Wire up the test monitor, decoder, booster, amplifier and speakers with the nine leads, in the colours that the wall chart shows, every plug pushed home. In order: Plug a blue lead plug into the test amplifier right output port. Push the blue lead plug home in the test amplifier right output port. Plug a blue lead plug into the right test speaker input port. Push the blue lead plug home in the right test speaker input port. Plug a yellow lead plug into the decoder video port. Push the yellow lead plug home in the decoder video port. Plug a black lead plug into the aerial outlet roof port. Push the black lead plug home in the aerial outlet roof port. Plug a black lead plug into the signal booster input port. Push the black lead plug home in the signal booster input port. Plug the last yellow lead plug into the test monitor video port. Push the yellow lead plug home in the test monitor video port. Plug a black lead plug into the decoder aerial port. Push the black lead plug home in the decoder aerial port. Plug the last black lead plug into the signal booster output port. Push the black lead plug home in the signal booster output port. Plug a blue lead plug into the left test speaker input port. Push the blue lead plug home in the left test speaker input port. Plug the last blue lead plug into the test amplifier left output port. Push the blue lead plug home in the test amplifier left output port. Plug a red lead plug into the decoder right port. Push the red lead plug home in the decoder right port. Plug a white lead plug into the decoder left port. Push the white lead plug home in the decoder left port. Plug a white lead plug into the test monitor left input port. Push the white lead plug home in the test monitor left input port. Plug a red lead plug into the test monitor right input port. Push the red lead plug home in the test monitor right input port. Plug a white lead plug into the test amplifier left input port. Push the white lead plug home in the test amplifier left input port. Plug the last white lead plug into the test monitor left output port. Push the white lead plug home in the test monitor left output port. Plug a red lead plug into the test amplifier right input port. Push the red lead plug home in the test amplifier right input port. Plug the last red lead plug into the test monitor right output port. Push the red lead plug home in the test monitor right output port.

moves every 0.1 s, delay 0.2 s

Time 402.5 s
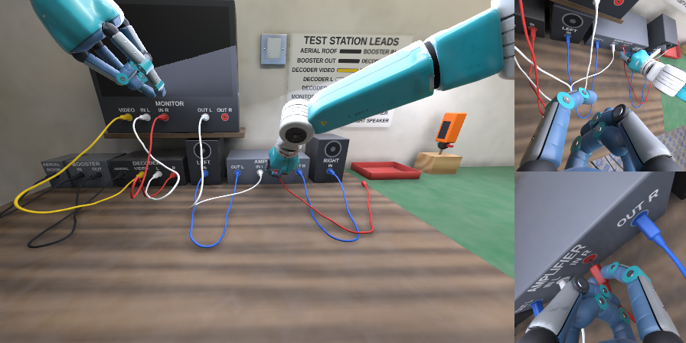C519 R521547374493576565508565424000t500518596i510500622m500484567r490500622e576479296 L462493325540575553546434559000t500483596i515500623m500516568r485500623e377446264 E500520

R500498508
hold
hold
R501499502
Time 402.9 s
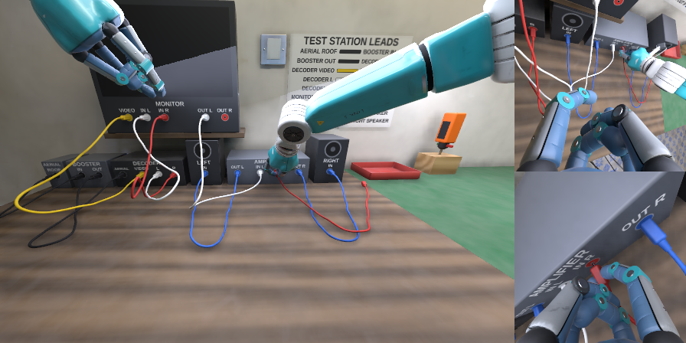C519 R521547376493576564508565424000t500518596i510500622m500484568r490500622e574480296 L462493325540575553546434559000t500482596i515500623m500516568r485500623e377446264 E500520

R501499500
R501498500
hold
hold
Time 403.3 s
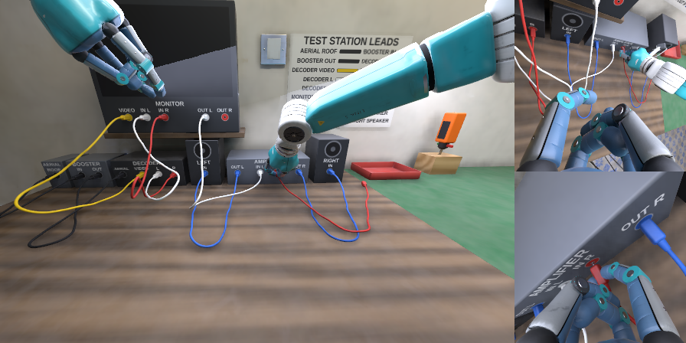C520 R521547376493576564508565424000t500518596i510500622m500484568r490500622e575480296 L462493325540575553546434559000t500482596i515500623m500517567r485500623e377446263 E500520

Ri508500500r492500500
Ri509500499r491500499
R500499500i509500499r491500499
Ri505500500r494500500
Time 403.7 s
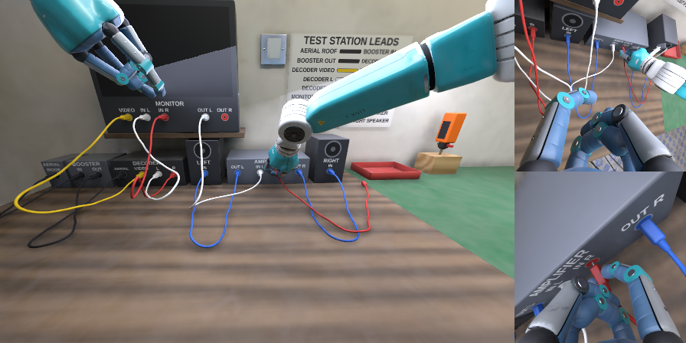C520 R521547376493576565508565424000t500518596i514500621m500484568r486500621e575480296 L462493325540575553546434559000t500482596i515500623m500516568r485500623e377446263 E500520

Ri500500501r500500501
Ri497500502r503500502
hold
Rr503500501
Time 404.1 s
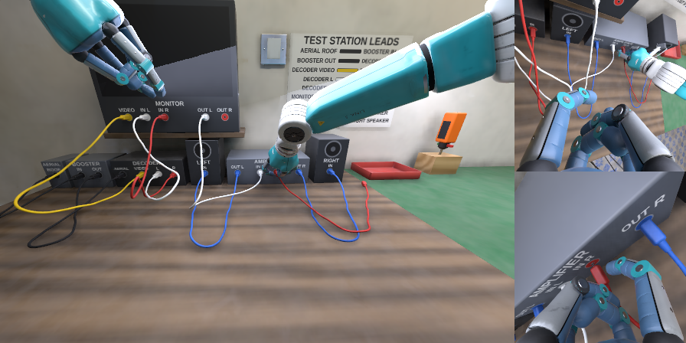C520 R521547376493576565508565424000t500518596i518500622m500484568r482500622e575480296 L462493325540575553546434559000t500482596i515500623m500516567r485500623e377446263 E500520

hold
hold
R501498493500502500500
R501499488500504500500
R501499488500504500500
